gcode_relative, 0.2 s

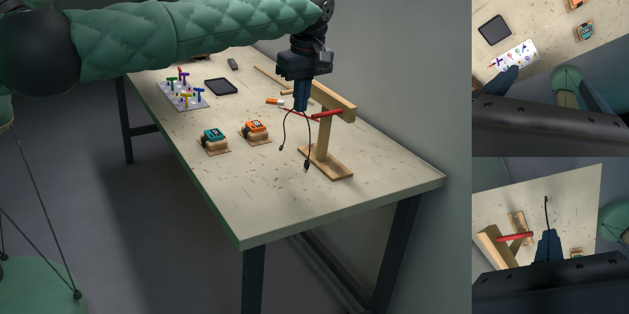R 927 109 234, 0 1 -100, -75 -66 0, 1. L 586 406 337, 0 0 -100, 0 -100 0, 110. Camera 995 -761 643, -20 82 -53, 97 24 2

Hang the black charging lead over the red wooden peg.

T1 G91 G1 X0.0 Y0.0 Z0.0 A0.0 B0.0 C0.0 S0.0
